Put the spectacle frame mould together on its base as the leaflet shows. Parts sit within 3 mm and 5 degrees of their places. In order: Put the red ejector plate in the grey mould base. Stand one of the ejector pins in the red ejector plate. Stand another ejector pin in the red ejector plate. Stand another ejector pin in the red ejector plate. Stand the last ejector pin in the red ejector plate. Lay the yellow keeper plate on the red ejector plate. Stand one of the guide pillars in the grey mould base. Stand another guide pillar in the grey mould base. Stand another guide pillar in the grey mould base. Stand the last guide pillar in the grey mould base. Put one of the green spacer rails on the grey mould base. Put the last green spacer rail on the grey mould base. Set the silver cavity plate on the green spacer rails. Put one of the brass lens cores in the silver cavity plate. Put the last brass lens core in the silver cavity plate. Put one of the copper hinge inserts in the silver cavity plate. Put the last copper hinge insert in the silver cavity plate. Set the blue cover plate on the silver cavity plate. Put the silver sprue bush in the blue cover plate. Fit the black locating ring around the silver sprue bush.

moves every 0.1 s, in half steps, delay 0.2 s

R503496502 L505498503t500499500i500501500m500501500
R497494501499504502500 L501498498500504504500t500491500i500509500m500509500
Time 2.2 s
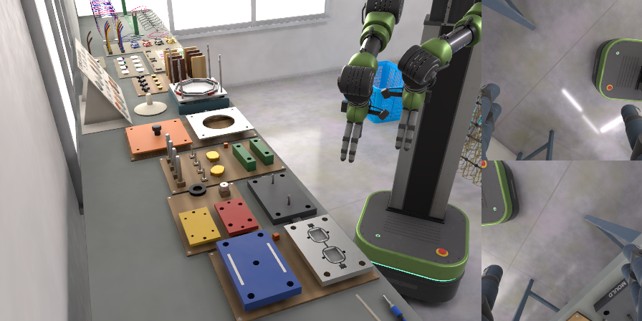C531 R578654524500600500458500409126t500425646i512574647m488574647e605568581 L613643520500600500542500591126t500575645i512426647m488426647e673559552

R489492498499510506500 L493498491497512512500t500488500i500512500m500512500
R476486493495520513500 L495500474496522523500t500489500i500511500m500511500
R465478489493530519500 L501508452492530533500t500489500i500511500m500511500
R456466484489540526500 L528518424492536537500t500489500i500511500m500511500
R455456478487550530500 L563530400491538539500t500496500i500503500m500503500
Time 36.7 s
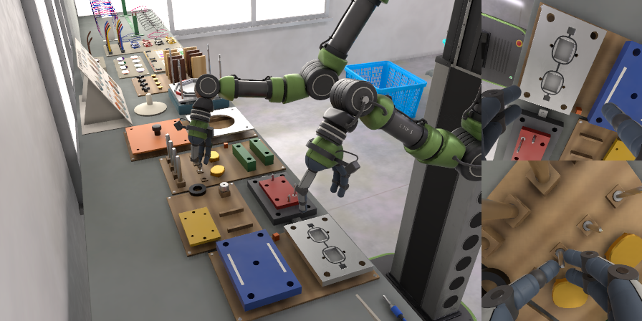C531 R463673536497600508534493594005t500489645i512511647m488511646e556617561 L541642444501600500418501442088t500553646i512448647m488448647e630627463

Rt500500499i500499499m500495500
Rt500503498i500496498m500499499
Rt500505498i500495498m500499499
hold
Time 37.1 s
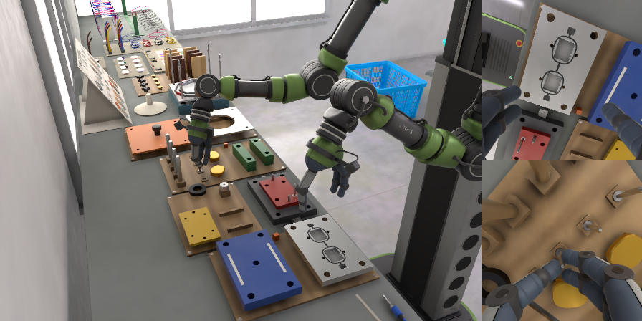C531 R463673536497600508534493594000t500492646i512508648m488506646e556617561 L541642444501600500418501442088t500553646i512448647m488448647e630627463

Ri500495498
Rt500503499
R502496498
R502488498
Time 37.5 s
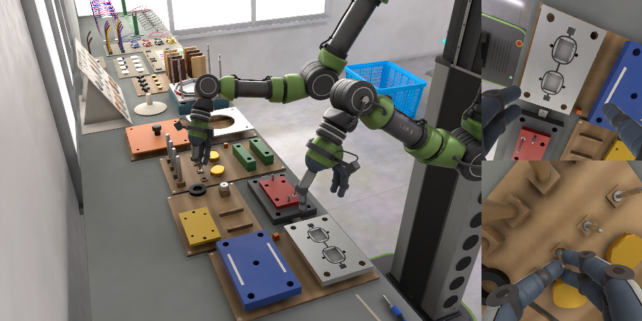C531 R463673536497600508534493594000t500493645i512508647m488506646e556617561 L541642444501600500418501442088t500553646i512448647m488448647e630627463

R504478499
R512466492
R524460482
R542460466
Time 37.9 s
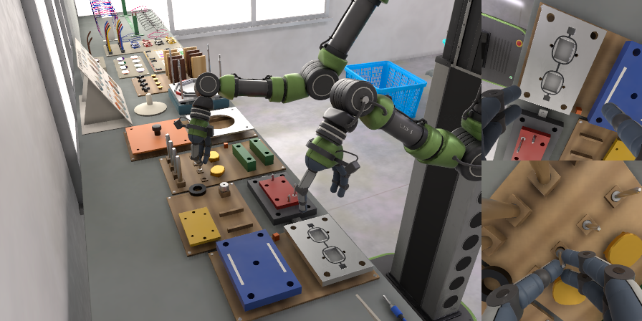C531 R463672536497600508534493594000t500493645i512508647m488506646e556617561 L541642444501600500418501442088t500553646i512448647m488448647e630627463

R559466451
R581478435502502500500
R593486423
R603492417
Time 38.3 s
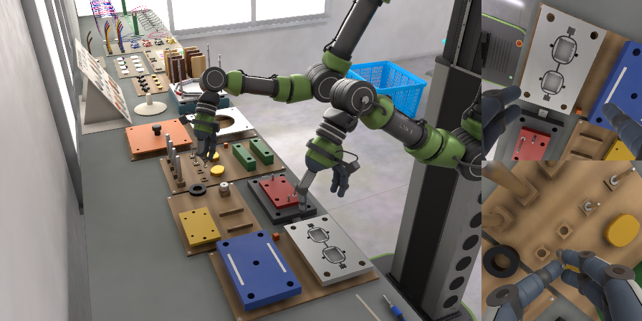C531 R468666532496600508534493594000t500493645i512508647m488506646e560619560 L541642444501600500418501442088t500553646i512448647m488448647e630627463

R606496414502500500500
R608496412
R608498412
R608498414502500500500
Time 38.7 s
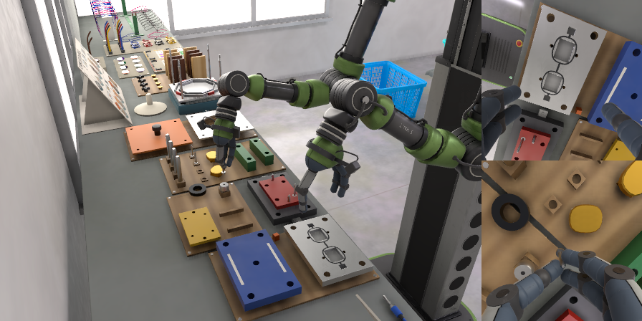C531 R482665519496599509535493594000t500493645i512508647m488506646e571623558 L541642444501600500418501442088t500553646i512448647m488448647e630627463

R608498414
R608498412
R606498414
R598498420500500500500
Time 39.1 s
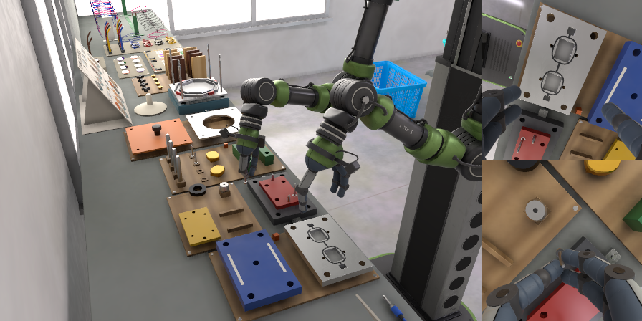C531 R499664506495599511534491594000t500493645i512508647m488506646e581625558 L541642444501600500418501442088t500553646i512448647m488448647e630627463

R586498428
R569500445
R549502461
R529500479500500500500
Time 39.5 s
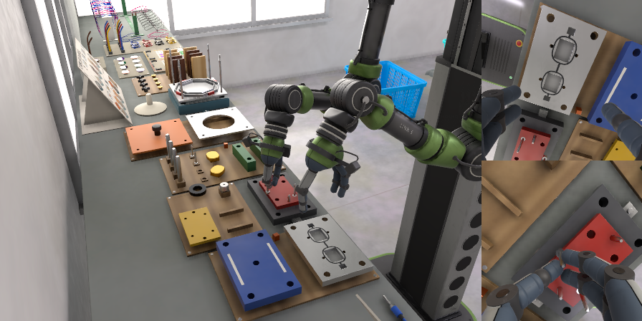C531 R516664491495599511534491593000t500493645i512508647m488506646e587626558 L541642444501600500418501442088t500553646i512448647m488448647e630627463

hold
hold
hold
hold
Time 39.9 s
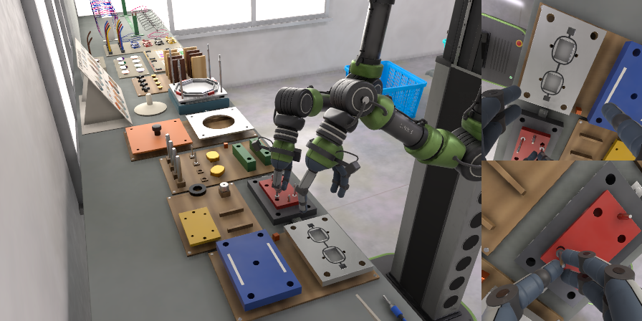C531 R521665487495599512534491593000t500493645i512508647m488506646e589626558 L541642444501600500418501442088t500553646i512448647m488448647e630627463

R502500502
R502504502
R502506502
R502510502
R502510502
R502512502
hold
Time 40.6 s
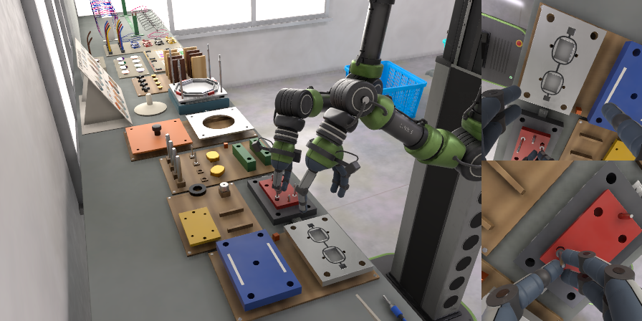C531 R521665487495599511534491593000t500493645i512508647m488506646e589626558 L541642444501600500418501442088t500553646i512448647m488448647e630627463

R502506500
hold
hold
hold
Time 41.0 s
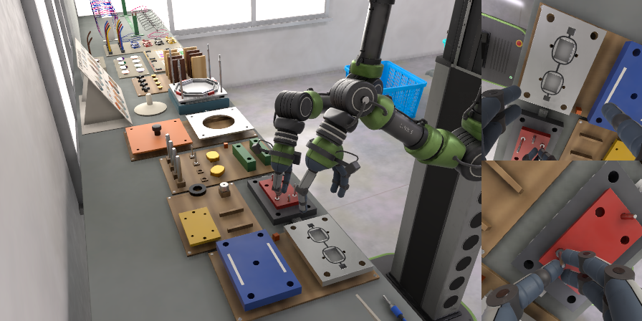C531 R521667488495599512534491593000t500493645i512508647m488506646e589626558 L541642444501600500418501442088t500553646i512448647m488448647e630627463

Rt500502499i500495498
Rt500501500i500498500
R502498502t500499500i500501500m500501500
R502496502t500498500i500502500m500503500
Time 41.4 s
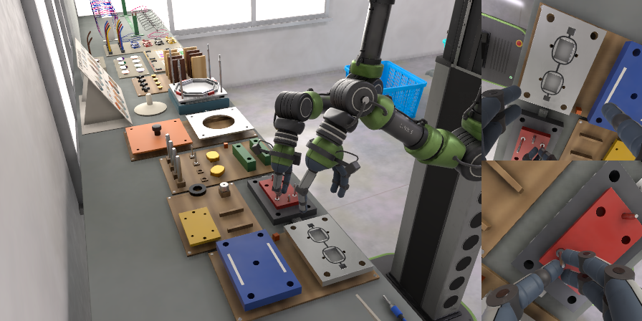C531 R521667487495599512534491593000t500493645i512508647m488506646e589626558 L541642444501600500418501442088t500553646i512448647m488448647e630627463

R502488502t500497499i500503499m500504500
R502476502t500496499i500504499m500505500
R499464504t500494500i500505500m500506501
R492458509
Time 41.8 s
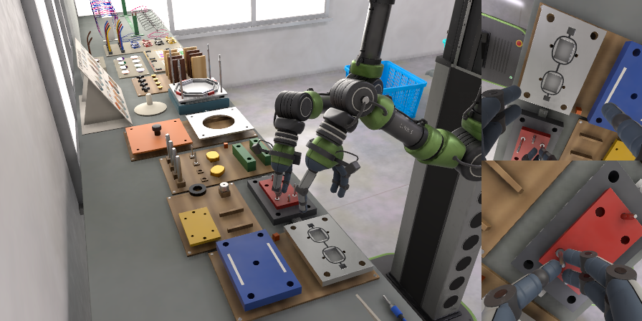C531 R521667488495599512534491593001t500491645i512510647m488508645e589626558 L541642444501600500418501442088t500553646i512448647m488448647e630627463

R477464524498500500500i500502500
R457476542m500502500
R433490566t500499500
R418500583m500501500
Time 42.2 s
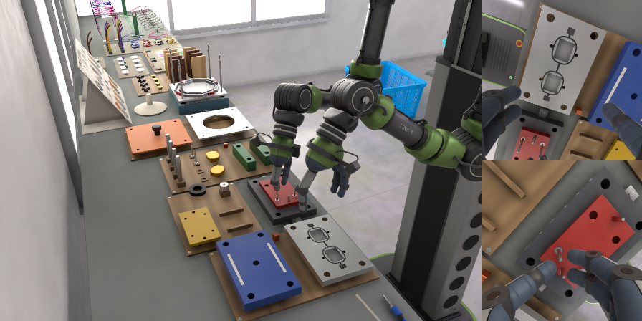C531 R520662488495599511534491593011t500485645i512515647m488513646e588626558 L541642444501600500418501442088t500553646i512448647m488448647e630627463

R407506593
R403508596
R400508598498500500500
R400506598
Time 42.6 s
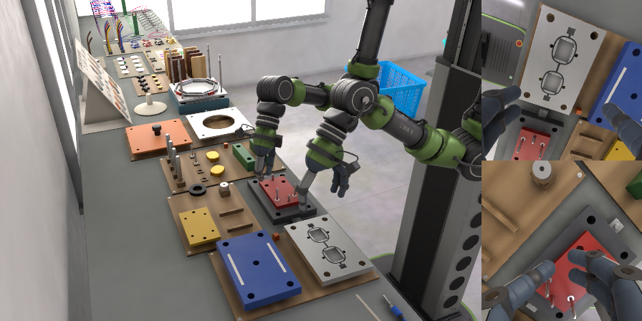C531 R508661500496599510534492594013t500484645i512515647m488514646e585626558 L541642444501600500418501442088t500553646i512448647m488448647e630627463

R402508598
R400508598
R402508598
R400508600500500500500
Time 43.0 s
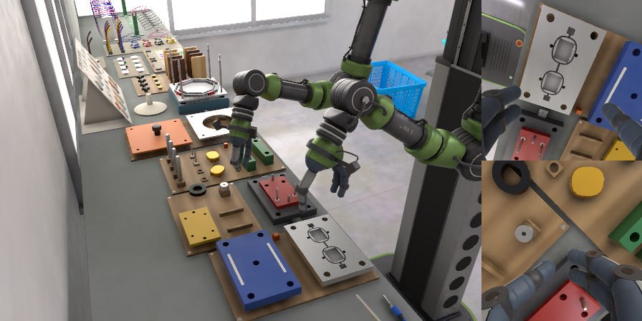C531 R494662513496599509534492594013t500484645i512515647m488514646e578625559 L541642444501600500418501442088t500553646i512448647m488448647e630627463

R400508598
R400508598
R407506593498500502500
R418504583
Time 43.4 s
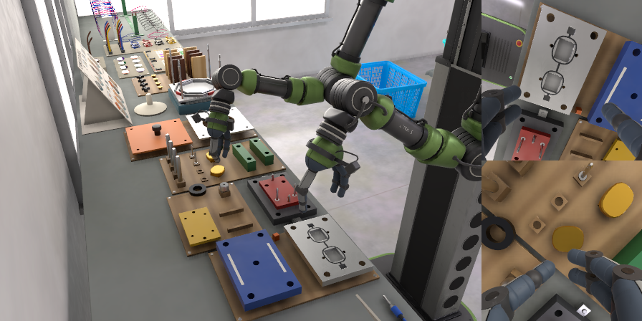C531 R478664529497600509534493594013t500484645i512515647m488514646e567622561 L541642444501600500418501442088t500553646i512448647m488448647e630627463

R435504568
R451502549
R472500529
hold
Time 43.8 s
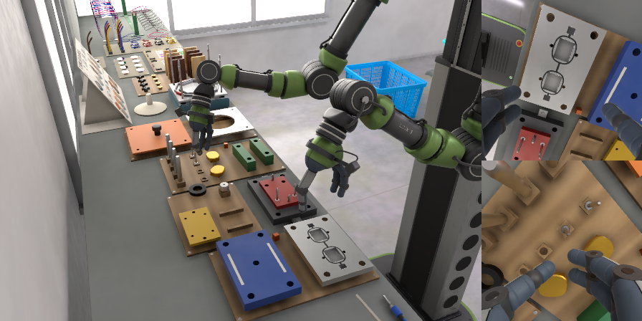C531 R463665543497600508534494594013t500484645i512515647m488514646e556617564 L541642444501600500418501442088t500553646i512448647m488448647e630627463

R497498504
hold
hold
R502508500
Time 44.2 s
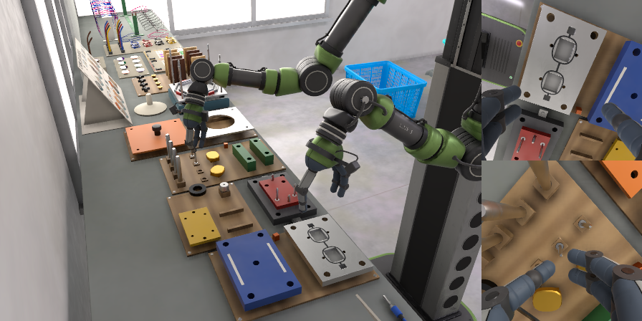C531 R458665548496600508534494594013t500484645i512515647m488514646e553615565 L541642444501600500418501442088t500553646i512448647m488448647e630627463

R502518500
R502530498500498498500
R504536499
R504534499
R504528501
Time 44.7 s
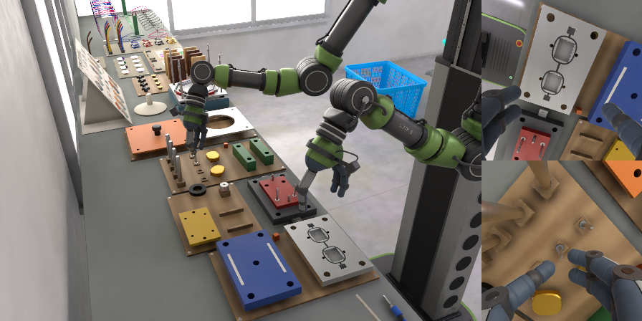C531 R458668548496600508534494594013t500484645i512515647m488514646e553615565 L541642444501600500418501442088t500553646i512448647m488448647e630627463

R502518500
hold
hold
hold
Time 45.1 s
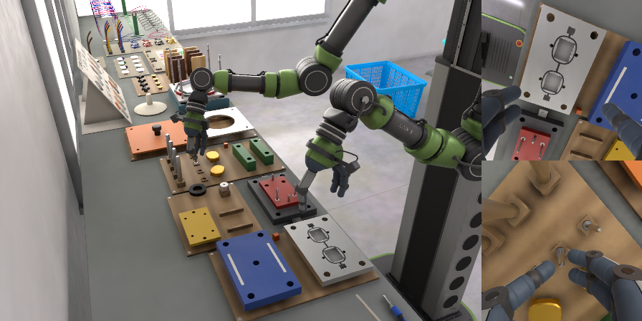C531 R458673548497600508533493594013t500484645i512515647m488514646e552615565 L541642444501600500418501442088t500553646i512448647m488448647e630627463

hold
Rt500505500i500495500m500496500
hold
Rt500505500i500494500m500496500
Rt500505500i500494500m500496500
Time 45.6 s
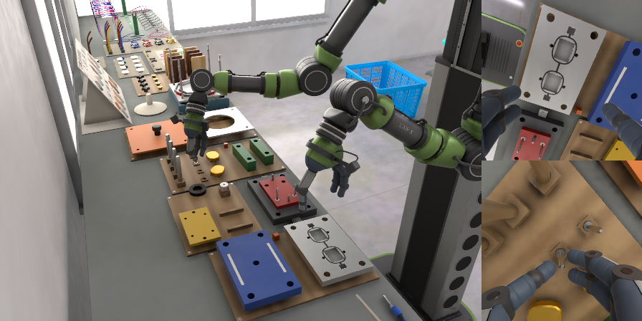C531 R458673548497600508533493594009t500486645i512513647m488513646e552615565 L541642444501600500418501442088t500553646i512448647m488448647e630627463

Rt500505500i500494500m500496500
Rt500505500m500496500
Rt500499500i500499499m500496500
Rt500503498i500495497m500499499
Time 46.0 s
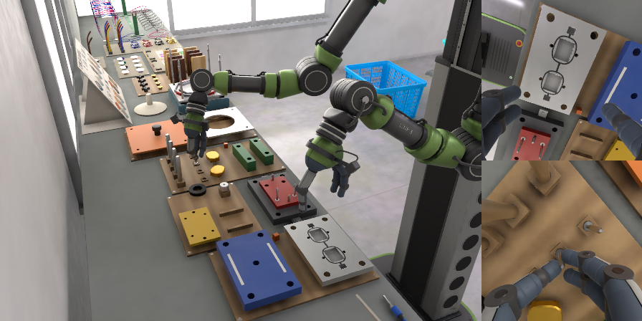C531 R458673548497600508533493594000t500491646i512508648m488508646e552615565 L541642444501600500418501442088t500553646i512448647m488448647e630627463

Rt500505497i500494497m500499499
Ri500495498
hold
Ri500495498
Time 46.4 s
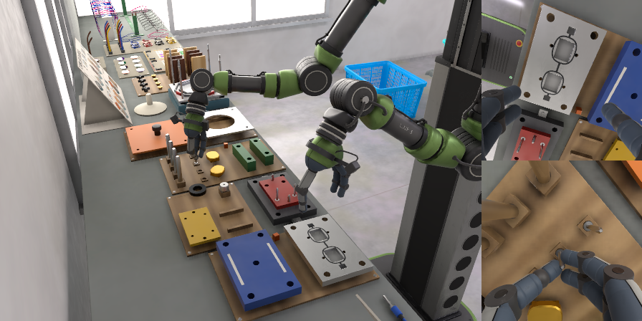C531 R458673548497600508533493594000t500492645i512507647m488505646e552615565 L541642444501600500418501442088t500553646i512448647m488448647e630627463

Rt500504499
hold
hold
R502488498
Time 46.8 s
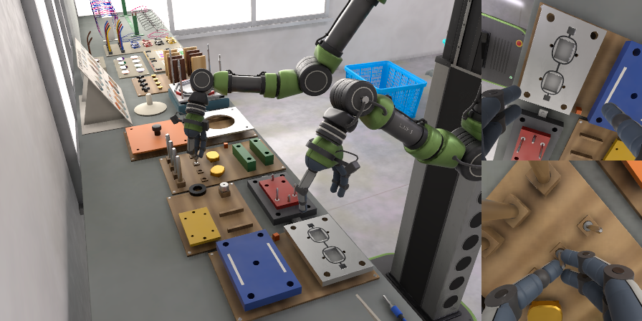C531 R458673548497600508533493594000t500493645i512508647m488505645e552615565 L541642444501600500418501442088t500553646i512448647m488448647e630627463

R504476499
R514462493
R527456487502500500500
R548458475
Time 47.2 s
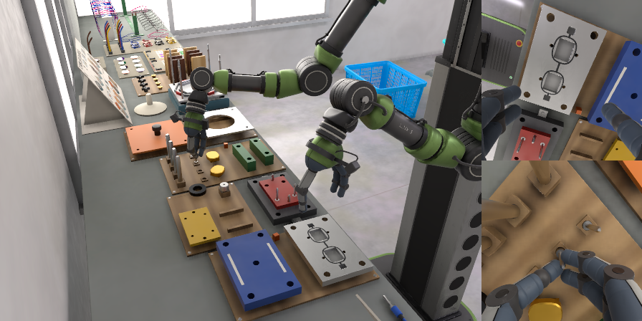C531 R458672548497600508533493594000t500493645i512508647m488505645e552615565 L541642444501600500418501442088t500553646i512448647m488448647e630627463

R564462466
R585472454
R599478445
R613484437502500500500
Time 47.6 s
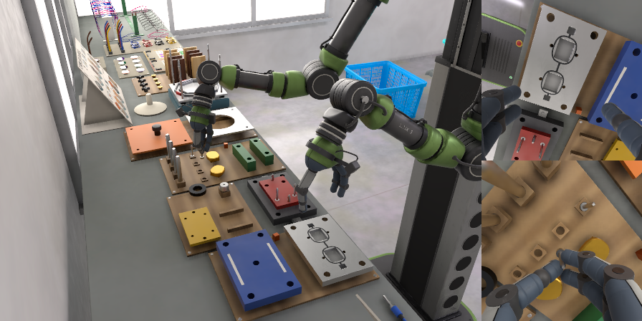C531 R464666545497600509533493594000t500493645i512508647m488505645e558618564 L541642444501600500418501442088t500553646i512448647m488448647e630627463

R620486435
R622486435
R622486433
R622486433500502500500
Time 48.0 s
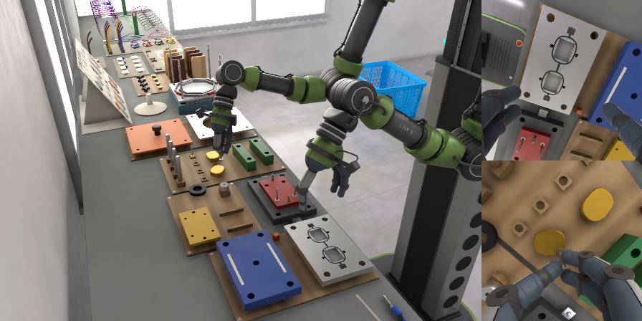C531 R482663534496599510533492594000t500493645i512508647m488505645e571623562 L541642444501600500418501442088t500553646i512448647m488448647e630627463

R624488434
R624488434502500500500
R622488435
R615492438
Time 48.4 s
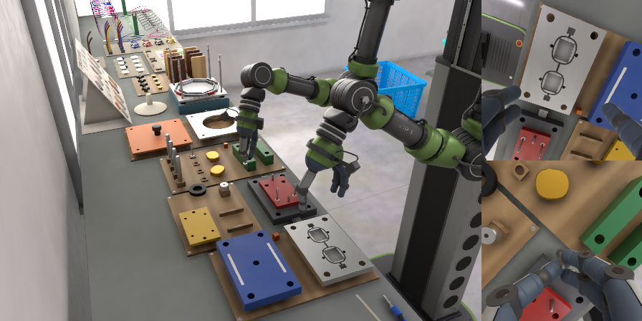C531 R499661525496599510534492594000t500493645i512508647m488505645e586626563 L541642444501600500418501442088t500553646i512448647m488448647e630627463

R605498444
R589508453
R571518462500502500500
R548526473
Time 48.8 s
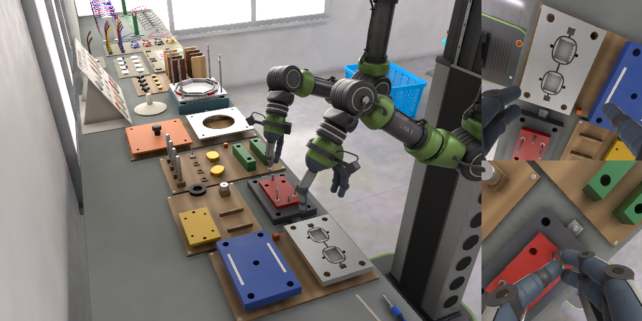C531 R519660514495599511534491594000t500493645i512508647m488505645e598627567 L541642444501600500418501442088t500553646i512448647m488448647e630627463

R530532484
R516524493
hold
hold
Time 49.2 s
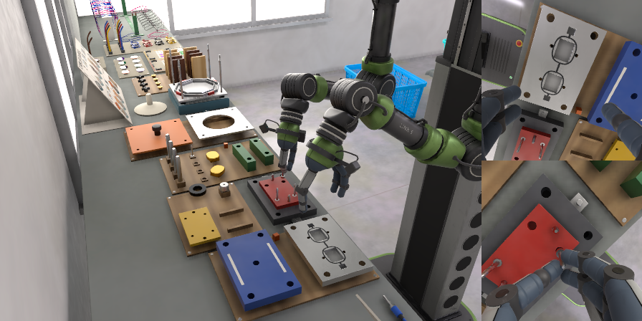C531 R527664510495599512534491593000t500493645i512508647m488505645e602627570 L541642444501600500418501442088t500553646i512448647m488448647e630627463

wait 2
R502500502
R500504502498500500500
R499508504496500499500
R500512502
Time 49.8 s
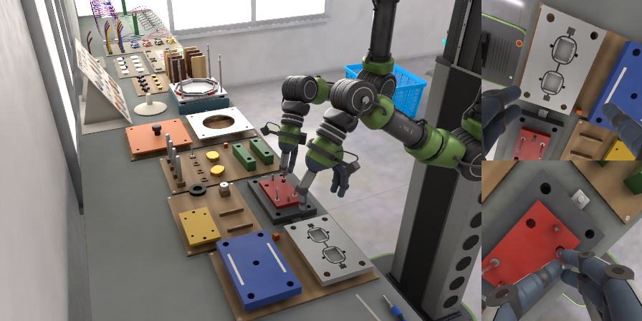C531 R527665510496599511534491593000t500493645i512508647m488505645e603627571 L541642444501600500418501442088t500553646i512448647m488448647e630627463

R502512502
hold
R502504500
hold
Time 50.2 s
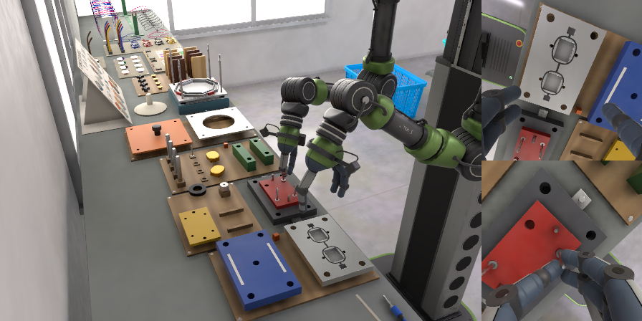C531 R527667510496599510534492594000t500493645i512508647m488505645e603627571 L541642444501600500418501442088t500553646i512448647m488448647e630627463

hold
hold
Rt500503499i500496499
Rt500501500i500498500
Rt500499500i500501500m500501500
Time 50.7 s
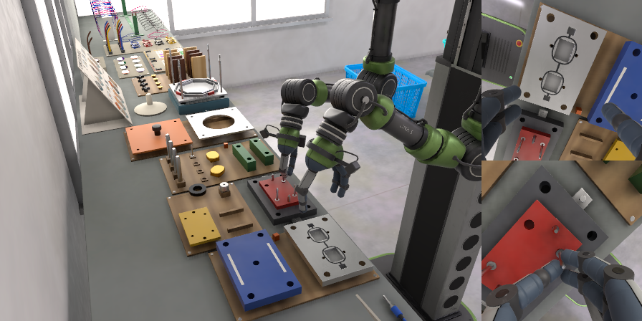C531 R527668510496599510534492594000t500493645i512508647m488505645e604627571 L541642444501600500418501442088t500553646i512448647m488448647e630627463

R502496500t500498500i500502499m500503500
R502486500t500497499i500503499m500504500
R502476502t500496499i500504499m500505500
R497464504t500494500i500505500m500506501
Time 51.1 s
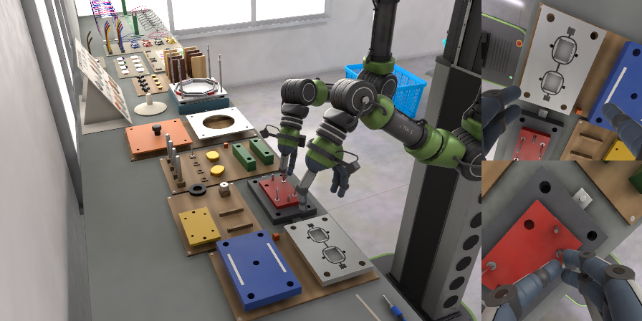C531 R527668510496599510534492594000t500491646i512510647m488506645e604627571 L541642444501600500418501442088t500553646i512448647m488448647e630627463

R490458508
R471464521i500502500m500504501
R450476535
R424490554
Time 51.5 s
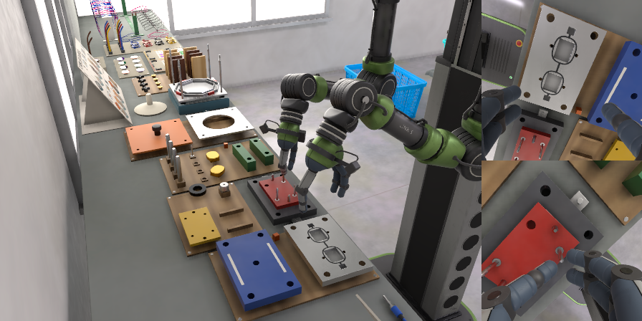C531 R527663510496599510534492594010t500486645i512514647m488512646e603627571 L541642444501600500418501442088t500553646i512448647m488448647e630627463

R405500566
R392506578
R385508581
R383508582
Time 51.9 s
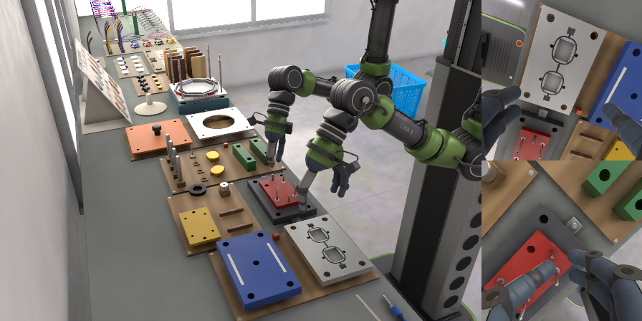C531 R519660516496599509534492594013t500485645i512515647m488514646e598627567 L541642444501600500418501442088t500553646i512448647m488448647e630627463

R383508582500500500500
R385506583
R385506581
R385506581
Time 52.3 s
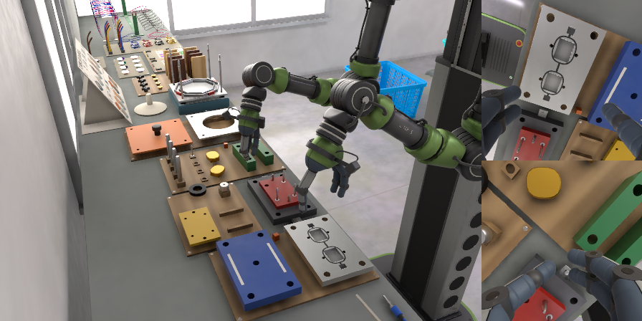C531 R498662529497600509534493594013t500485645i512515647m488514646e587627564 L541642444501600500418501442088t500553646i512448647m488448647e630627463

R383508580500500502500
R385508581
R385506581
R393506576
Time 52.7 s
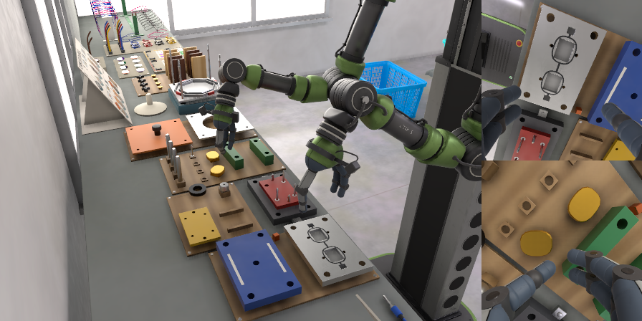C531 R482663541497600509534493594013t500485645i512515647m488514647e571623564 L541642444501600500418501442088t500553646i512448647m488448647e630627463

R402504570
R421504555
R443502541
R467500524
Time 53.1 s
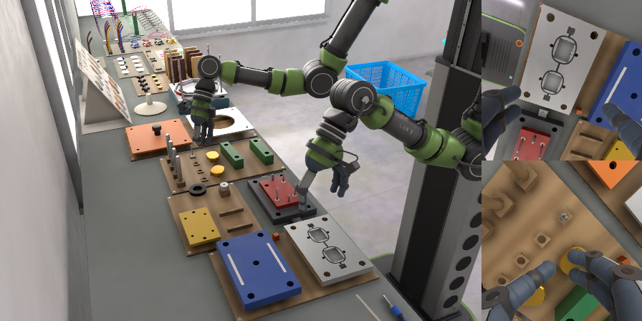C531 R464665553497600509534493594013t500485645i512515647m488514647e556617567 L541642444501600500418501442088t500553646i512448647m488448647e630627463

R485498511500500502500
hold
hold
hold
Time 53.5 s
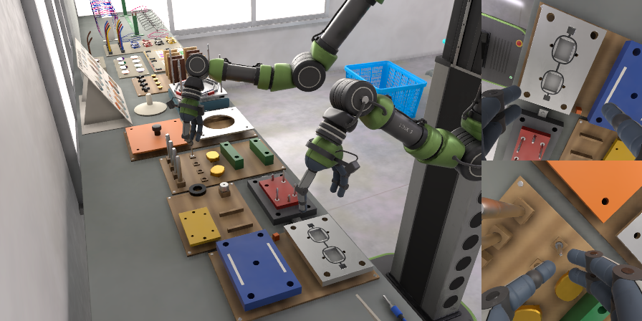C531 R454666560497600509534493594013t500485645i512515647m488514647e549613569 L541642444501600500418501442088t500553646i512448647m488448647e630627463

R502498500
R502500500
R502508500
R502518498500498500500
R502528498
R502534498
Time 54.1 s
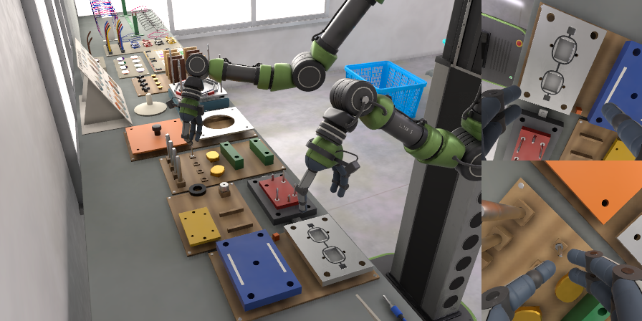C531 R454666560496600508534493594013t500485645i512515647m488514647e549613569 L541642444501600500418501442088t500553646i512448647m488448647e630627463

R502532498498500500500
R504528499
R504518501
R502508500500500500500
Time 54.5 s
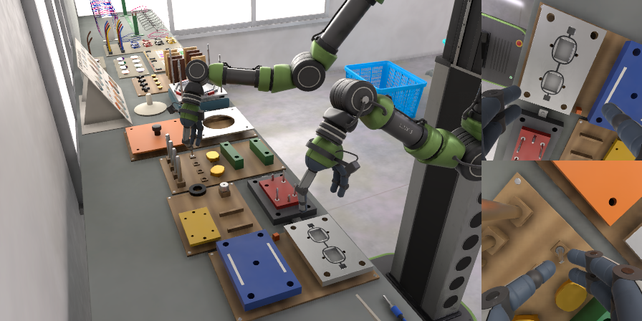C531 R454671560496600508533493594013t500485645i512515647m488514647e548613569 L541642444501600500418501442088t500553646i512448647m488448647e630627463

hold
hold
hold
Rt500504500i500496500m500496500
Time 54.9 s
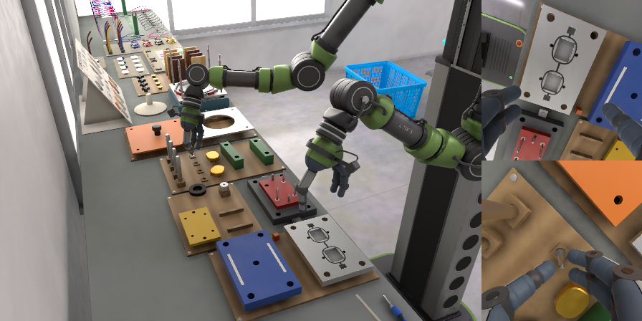C531 R454673560497600508534494594013t500485645i512515647m488514647e548613569 L541642444501600500418501442088t500553646i512448647m488448647e630627463

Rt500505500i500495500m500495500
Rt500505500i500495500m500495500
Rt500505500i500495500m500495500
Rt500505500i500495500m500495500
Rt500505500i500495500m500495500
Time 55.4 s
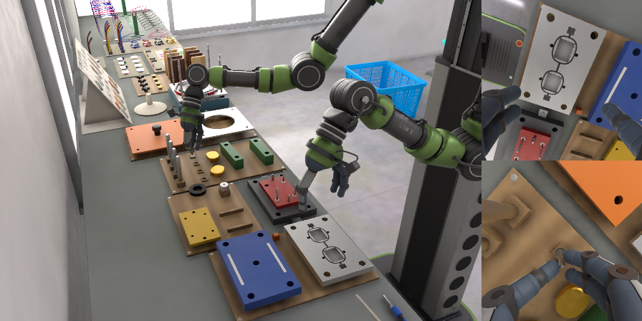C531 R454673560497600508534494594003t500490645i512510647m488510647e548613569 L541642444501600500418501442088t500553646i512448647m488448647e630627463

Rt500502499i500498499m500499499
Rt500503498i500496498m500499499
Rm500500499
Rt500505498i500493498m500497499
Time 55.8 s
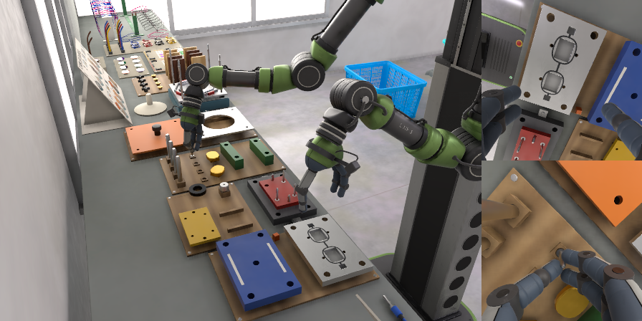C531 R454673560497600508534494594000t500492646i512509647m488506646e548613569 L541642444501600500418501442088t500553646i512448647m488448647e630627463

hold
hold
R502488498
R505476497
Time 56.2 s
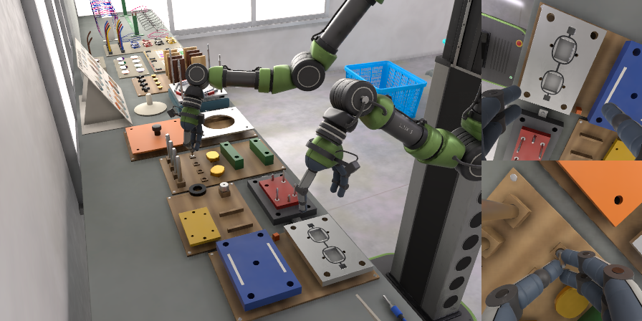C531 R454673560497600508534494594000t500493645i512508647m488504645e548613569 L541642444501600500418501442088t500553646i512448647m488448647e630627463

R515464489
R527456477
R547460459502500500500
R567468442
